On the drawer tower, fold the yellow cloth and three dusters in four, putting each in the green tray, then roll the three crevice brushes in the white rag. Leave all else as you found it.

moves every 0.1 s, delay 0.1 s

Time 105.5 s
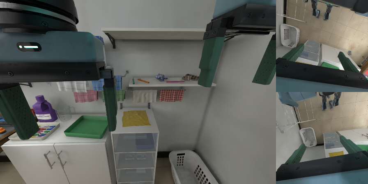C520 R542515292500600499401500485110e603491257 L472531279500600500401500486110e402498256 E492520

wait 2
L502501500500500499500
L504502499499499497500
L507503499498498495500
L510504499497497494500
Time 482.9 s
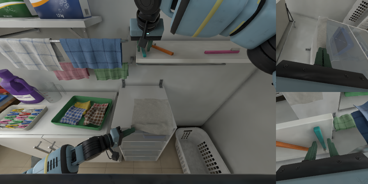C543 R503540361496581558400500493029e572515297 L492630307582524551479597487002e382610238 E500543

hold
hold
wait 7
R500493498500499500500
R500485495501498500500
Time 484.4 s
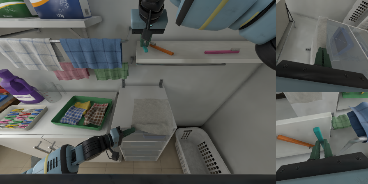C543 R503534358492581558401500487013e574513295 L492630307582524551479597487002e382610239 E500543

R503494483500486500500e520501496
R505496482500486500500e521504497
R505496481500486500500e521504496
R505497481499486500500e520505496
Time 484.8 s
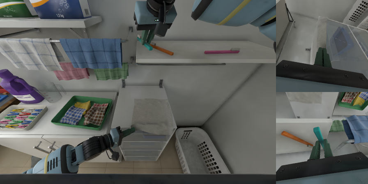C543 R504530351481580556405500468013e582512293 L492630307582524551479597487002e382610238 E500543

R506497482499486500500e520505496
R507499483500486500500e520506495
R507498483500486500500
R507499483500486500500
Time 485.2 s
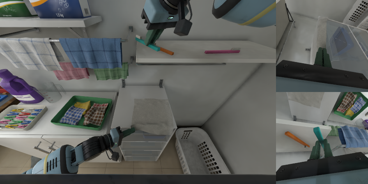C543 R507529342469581551414500449013e591514291 L492630307582524551479597487002e382610238 E500543

R507500484500486500500
R507502485499486500500 L500500500499500500500
R508503486499486500500 L500500500499501499500
R509504486500486500500 L500500500499501499500
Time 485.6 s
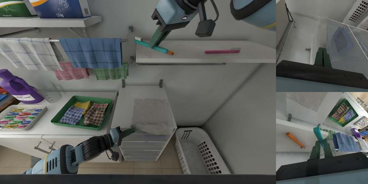C543 R510529335460581543427500432013e598518290 L492630307582525551479597487002e382610238 E500543

R509505487500486500500
R510506487500486500500 L500501499499500500500
R511508487500486500500
R510509487500486500500 L500501499499501499500
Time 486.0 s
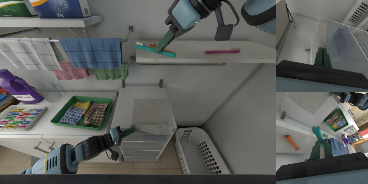C543 R514531330451580534443500418013e604523288 L492630307583524550480597486002e381610239 E500543

R510510488500486500500 L500500499
R510511489499486499500e513511494
R510511490499486500500 L500500499499500499500
R510512491500486500500
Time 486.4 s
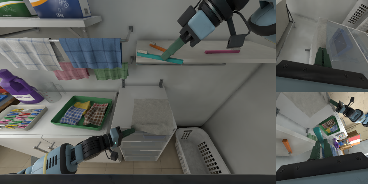C543 R519535324445581523461500408013e610529286 L492630306584524549480597485002e381609240 E500543

R509515492500488500500 L500501499499501499500
R508519493500490500500
R509525493500491500500 L500501499499501499500
R509531493500492500500 L500501498498501499500
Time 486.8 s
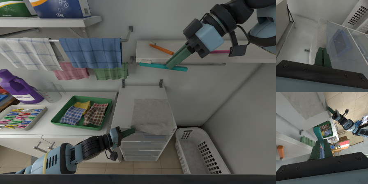C543 R523541321442580513478500402013e615535284 L492630306585524548482597484002e380608240 E500543

R509537493500492499500 L499501498498501499500
R508540494499492499500e513519490
R508543496499492500500 L499502499499501499500
R507542497500492500500 L500502498498501499500
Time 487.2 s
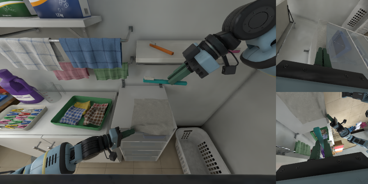C543 R526556318441581505491500400013e620544281 L492631305585524546483597482002e379607241 E500543

R505540498500494500500
R503538500500496500500 L500501498499501499500
R501537502 L500501498499501499500
R501536503500499500500 L500501499
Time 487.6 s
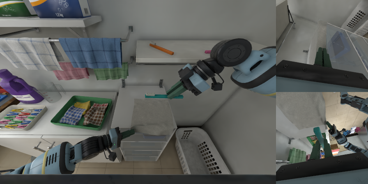C543 R529574317441581499500499400013e623553277 L492631304586523545484597481002e378606242 E500543

R502536505e502512496 L500501499499500499500
R502536506e501511496 L500501498499501499500
R501536507e500513498 L500501498499501499500
R500536508
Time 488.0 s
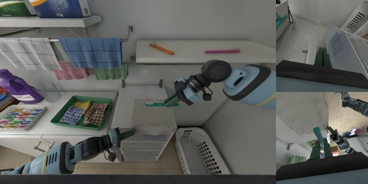C543 R529589319441581499501499400013e624559276 L492632304587523543485597479002e378605243 E500543

R500537508 L500501499499500499500
R501535508 L500499500499501499500
R501536508
R500535508 L500500500499500500500
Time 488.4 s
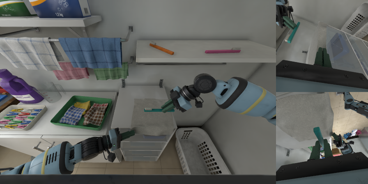C543 R529605322441581499501499400013e623565275 L492631303588522542486597478002e378604244 E500543

R500534507
R500531507e495510501
R501524506
R500517504
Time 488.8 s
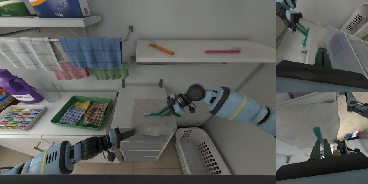C543 R529619325441580499501499400013e620571276 L492632303588523542486596478002e377604244 E500543

R500510502
hold
hold
hold
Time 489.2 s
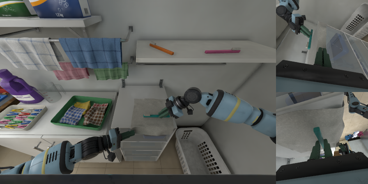C543 R529624326441581499501499400013e619573276 L492632303588523542486596478002e378604244 E500543

R500503500
R500506500
R500508500501500499500
R500508500
R500508500
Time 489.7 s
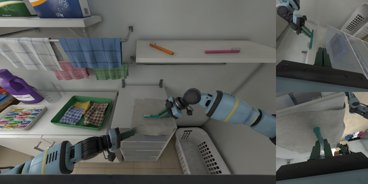C543 R529626326441581499501500400013e619574276 L492632303588523542486596478002e378604244 E500543

R500507500
R500504500
hold
hold
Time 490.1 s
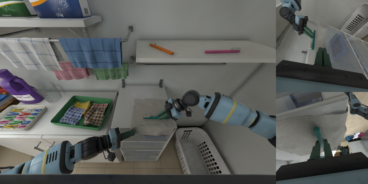C543 R529629326441581500501500400013e619575276 L492632303588523542486596478002e378604244 E500543

R500500500500500500513
hold
hold
hold
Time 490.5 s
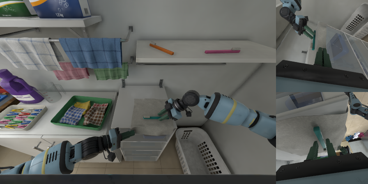C543 R529629326441581500501500400026e619575276 L492632303588523542486596478002e378604244 E500543

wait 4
R502492500
R503484500500499500504
R505475499
R505469497499501500504
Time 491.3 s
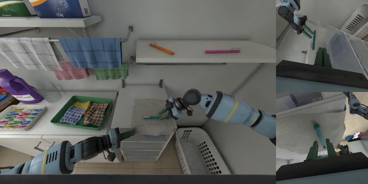C543 R530626326441581500501500400027e620574275 L492632303588523542486596478002e378604244 E500543

R505463495500503500500
R505461493500504500500e511480495
R505460492500505500500
R504461491499505500500
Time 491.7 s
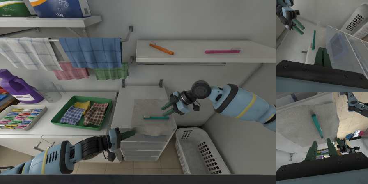C543 R532611324441581502498500400031e623567274 L492632303588523542486596478002e378604244 E500543

R503460490500505500503
R503461490500505500500
R504461492500505500500
R504460494499505501500
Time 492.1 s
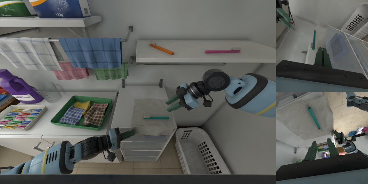C543 R534594320442581506490500401034e627560271 L492632303588523542486596478002e378604244 E500543

R504460497499508501500e504481497
R504459499500510500500
R504457501500512500500
R504457503500513500500
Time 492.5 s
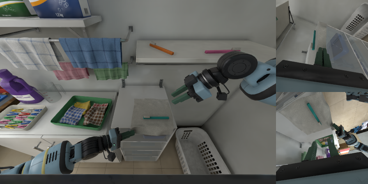C543 R536576319443581513478500402034e629552270 L492632303588523542486596478002e378604244 E500543

R505457504500513500500
R505457505500513500500
R504459506500513500500e496479504
R503462506500514500500e494478505
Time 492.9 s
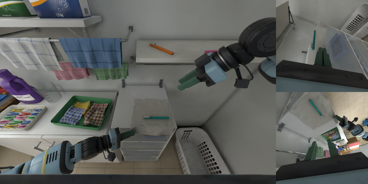C543 R538558321446581524460500408034e628545271 L492632303588523542486596478002e378604244 E500543

R502466507500514500500e493481506
R500469509500514500500e490480508
R499471512500514500500
R498472516500514500500
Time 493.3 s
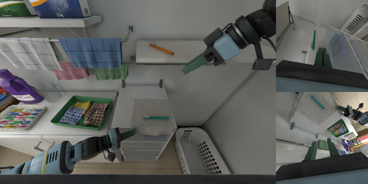C543 R539543324452581534442500419034e625536274 L492632303588523542486596478002e378604244 E500543

R496474520500514500500
R495478523500513500500
R495486525500513500500
R494493527501512500500
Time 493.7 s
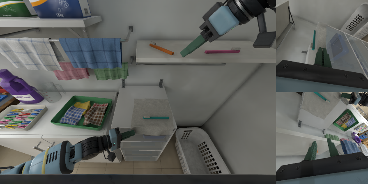C543 R537532332460581543426500432034e618528279 L492632303588523542486596478002e378604244 E500543

R492497530501509500500
R490500533500506500500
R489502536500505500500
R488503536501504500500e479495513
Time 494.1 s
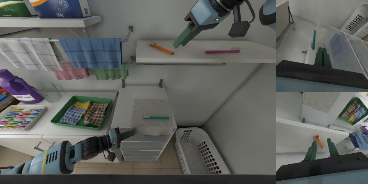C543 R534530345467581548418500443034e609525285 L492632303588523542486596478002e378604244 E500543

R490503529501503500500
R493502521501502500500
R496502512
R499501504500501500500
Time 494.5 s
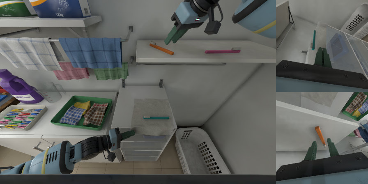C543 R529531357469581550415500447034e601524290 L492632303588523542486596478002e378604244 E500543

hold
hold
R499503502
R498507504500499500500
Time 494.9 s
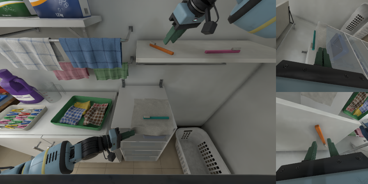C543 R529531358470581550415500448034e600524291 L492632303588523542486596478002e378604244 E500543

R497511506
R497512508501498500497
R496513508
R496513507500498500500
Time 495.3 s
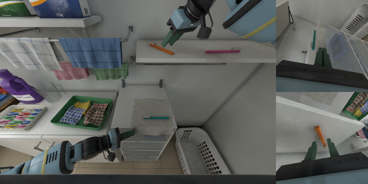C543 R528535361469581550416500446031e600526292 L492632303588523542486596478002e378604244 E500543

R497510506
R498508505
hold
R499501501
